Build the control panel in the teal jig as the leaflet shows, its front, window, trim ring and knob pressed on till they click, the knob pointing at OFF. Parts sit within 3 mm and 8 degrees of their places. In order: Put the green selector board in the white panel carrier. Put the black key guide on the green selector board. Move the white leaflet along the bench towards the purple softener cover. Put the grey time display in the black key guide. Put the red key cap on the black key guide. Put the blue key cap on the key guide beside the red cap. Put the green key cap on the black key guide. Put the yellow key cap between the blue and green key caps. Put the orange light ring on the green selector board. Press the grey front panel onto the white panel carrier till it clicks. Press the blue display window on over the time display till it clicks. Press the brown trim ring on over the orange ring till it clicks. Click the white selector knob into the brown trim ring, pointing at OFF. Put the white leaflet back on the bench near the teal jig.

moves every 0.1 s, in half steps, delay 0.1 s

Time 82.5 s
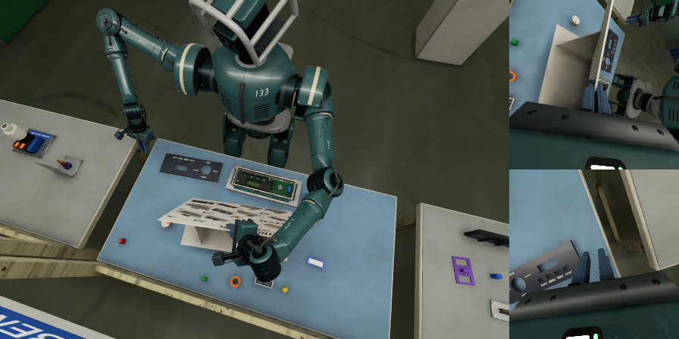C567 R366744376485594469410501543016e369646451 L474690281454574549513451586003e549672308

L610498491502472500500
L610500491502472500500
L610500491500472500500
L612498491500472500500
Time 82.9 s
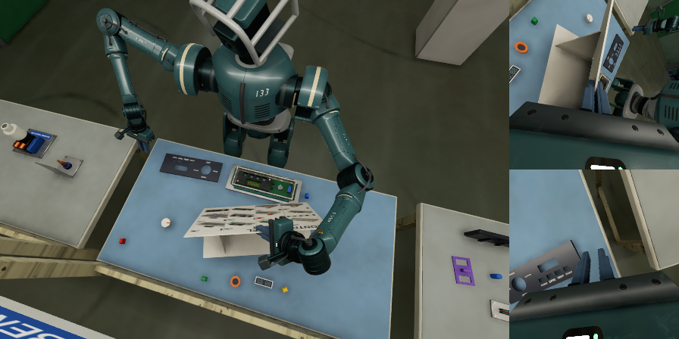C567 R366744376485594469410500543016e369646451 L496687278444573539496450587003e572675313

L610498489502470500500
L610498489502470500500
L612500491502470500500
L612498491500470502500
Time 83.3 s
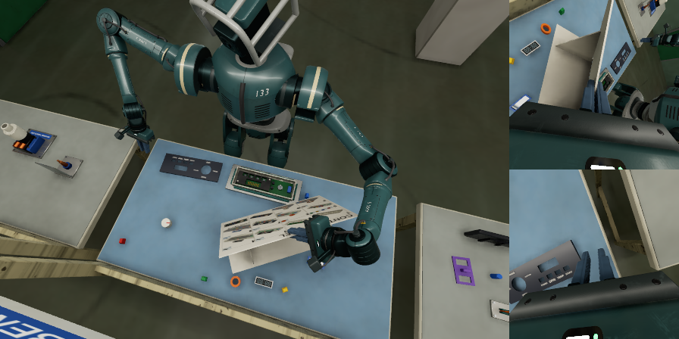C567 R366744376485594469410500543016e369646451 L523687276437574524474450583003e591676323

L612498489500470502500
L612500489502468500500
L612500489502468500500
L612498489500468500500
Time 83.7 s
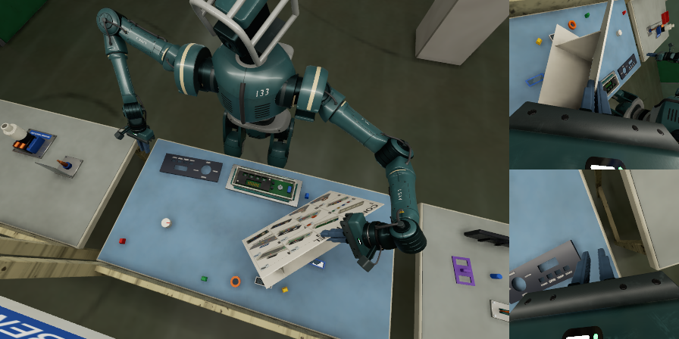C567 R366744376485594469410500543016e369646451 L546687273433573509456450575003e604674335

L612498489500470500500
L612498491502470500500
L612498491502470502500
L614500489500470502500
